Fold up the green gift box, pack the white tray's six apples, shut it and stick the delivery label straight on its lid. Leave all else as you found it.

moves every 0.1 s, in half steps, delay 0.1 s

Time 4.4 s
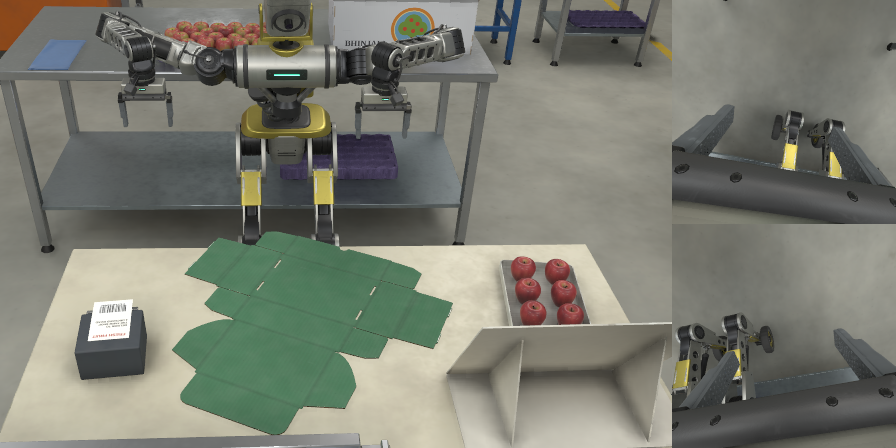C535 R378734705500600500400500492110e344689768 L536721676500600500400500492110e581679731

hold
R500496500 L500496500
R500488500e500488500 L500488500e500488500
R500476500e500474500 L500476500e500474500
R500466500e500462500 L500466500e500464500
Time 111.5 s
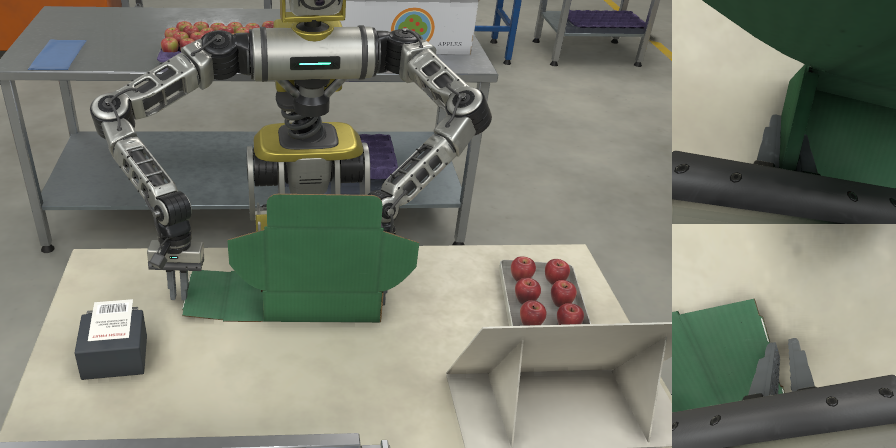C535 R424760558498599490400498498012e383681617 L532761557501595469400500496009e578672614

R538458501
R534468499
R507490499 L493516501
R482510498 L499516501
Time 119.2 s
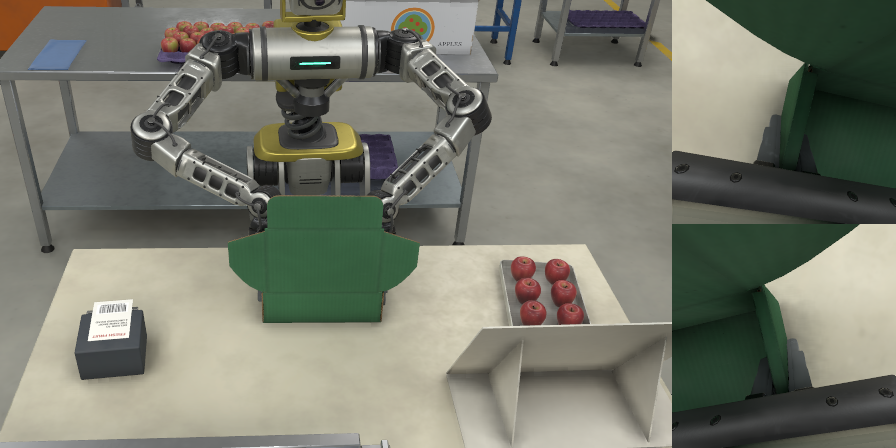C535 R471760555501595469400499496010e408687601 L532761557502595469400500495009e578672614

R494534500499502511500
R494538500499502511500
R494536500501502510507
hold
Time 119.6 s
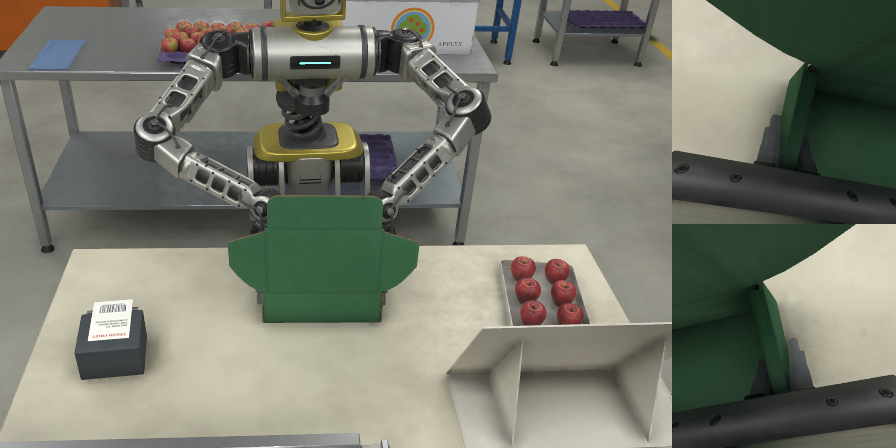C535 R471761555498595469400497496011e410687601 L532761557501595469400500495009e578672614

hold
R492536500499502514511
R489538499499502517500
R492536500499502514500
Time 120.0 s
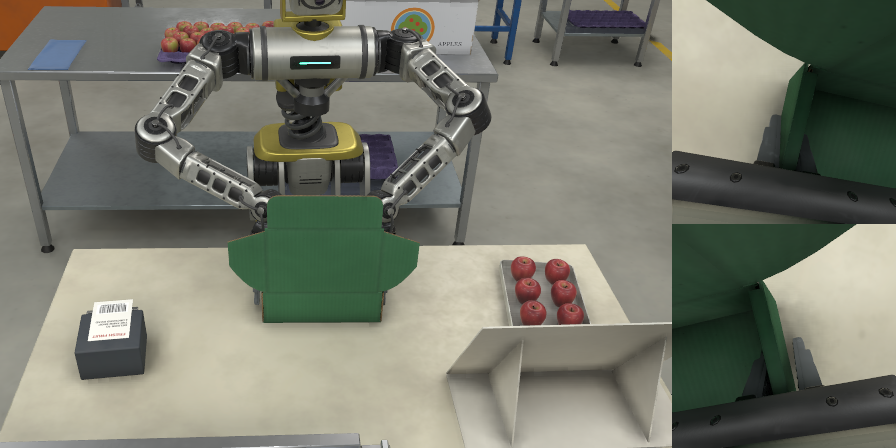C535 R470762555494595469400492496022e411687600 L532761557501595469400500495009e578672614

hold
hold
R500534497
R503528497496502496500
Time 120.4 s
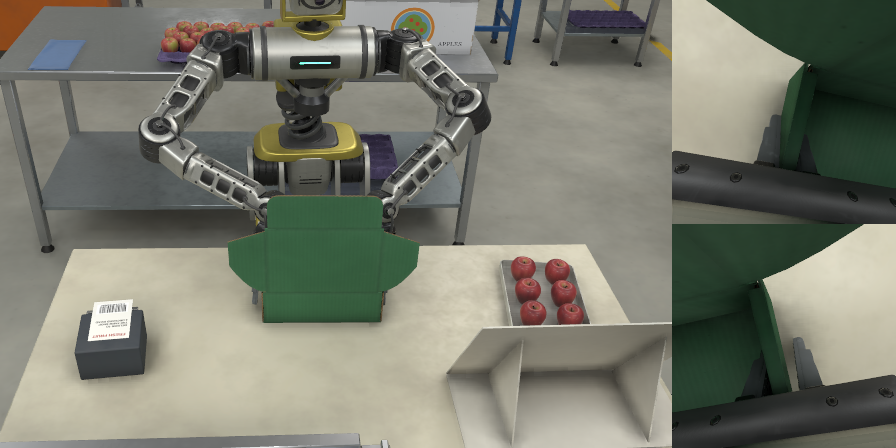C535 R469762555492595470401490496022e412687600 L532761557501595469400500495009e578673614

R509522498496502490500
R509516498498502489500e488500505
R509510498496502487500
R506508497
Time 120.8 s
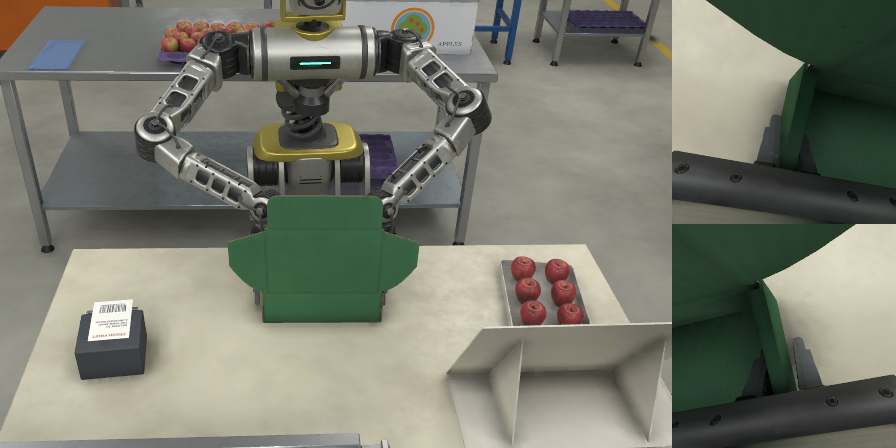C535 R471761555500596470400499496022e409687601 L532761557501595469400500495009e578672614

hold
hold
R501510499499500499504 L500516500497502500517
hold
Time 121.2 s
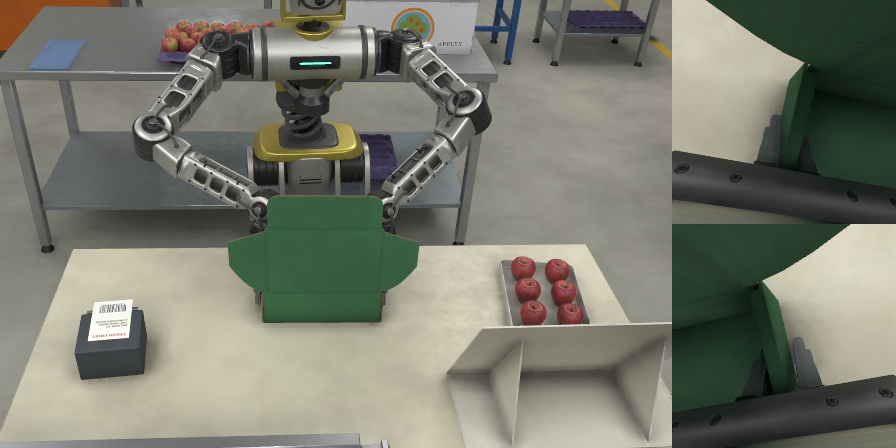C535 R471761555501595470400500496023e409687601 L532761557501595469400500496023e578672614

hold
L501516501
R501504499 L503508500499500499500
R500490500 L506496500499500496500
R501478499 L506482500498502491500
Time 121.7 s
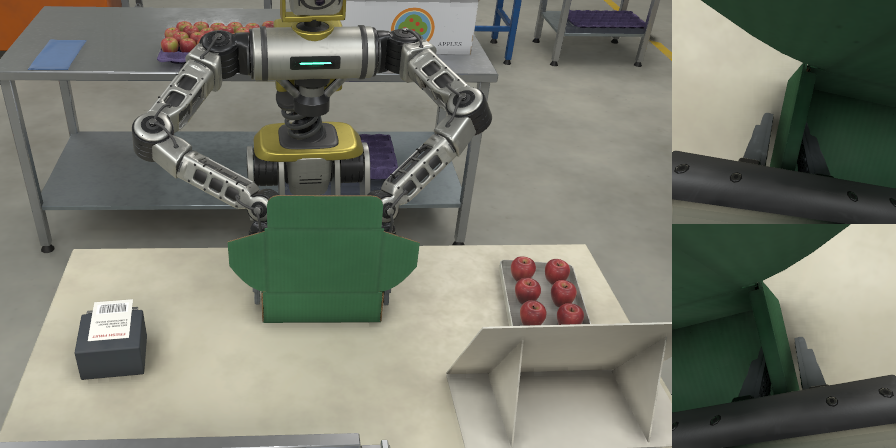C535 R471761555501595470400500496026e408686601 L532761557502595469400500496026e579672614

R500470497 L507472499498502491500e497472497
R500476500 L504476499e497476497
R500488500 Le499490499
hold
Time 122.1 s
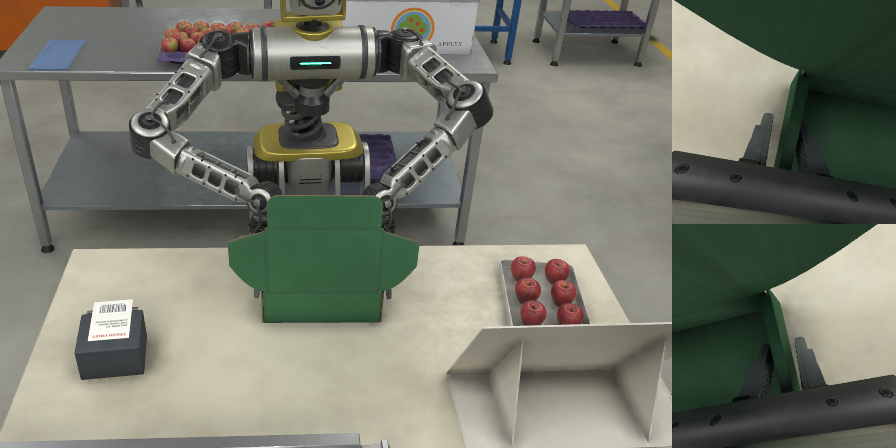C535 R471756555502595469400500496026e407684601 L533756557505595468400505497026e578668614

L500500500
hold
hold
hold
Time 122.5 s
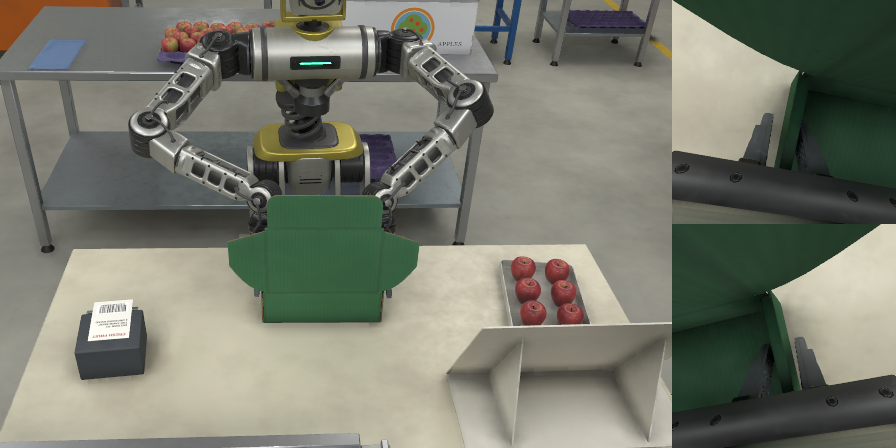C535 R471756555502595469400501496026e407684601 L533756557505595468400505497026e578668614

R501502501
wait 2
R500502500
hold
R500500500500500503500 L500498500
R497496500500502506500 L499478501
R493484498500502508500 L499452501501500501503
R494454500 L499426501501500504500
